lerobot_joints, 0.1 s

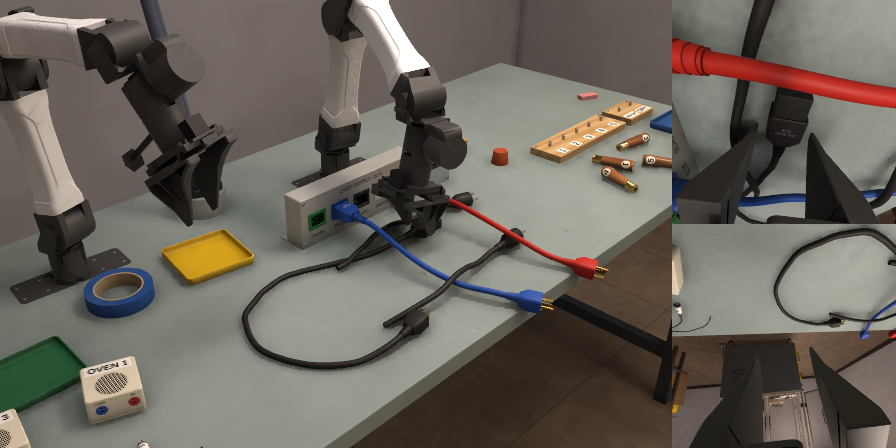R joints 20 -10 98 57 90 0, 362 -190 211, 55 20 -81, -35 94 -1, 52. L joints 10 12 113 52 77 -77, 371 250 24, 1 -23 -97, 100 5 0, 53. Camera 1220 -617 713, -68 54 -49, 63 78 -3
{"right_j1.pos": 20.2, "right_j2.pos": -10.2, "right_j3.pos": 97.7, "right_j4.pos": 56.9, "right_j5.pos": 90.3, "right_j6.pos": -0.2, "right_grip.pos": 70, "left_j1.pos": 9.8, "left_j2.pos": 12.1, "left_j3.pos": 112.5, "left_j4.pos": 52.3, "left_j5.pos": 77.0, "left_j6.pos": -77.2, "left_grip.pos": 71}

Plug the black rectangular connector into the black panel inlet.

{"right_j1.pos": 20.2, "right_j2.pos": -10.2, "right_j3.pos": 97.7, "right_j4.pos": 56.9, "right_j5.pos": 90.3, "right_j6.pos": -0.2, "right_grip.pos": 70, "left_j1.pos": 9.6, "left_j2.pos": 12.7, "left_j3.pos": 113.3, "left_j4.pos": 51.2, "left_j5.pos": 76.9, "left_j6.pos": -77.4, "left_grip.pos": 71}
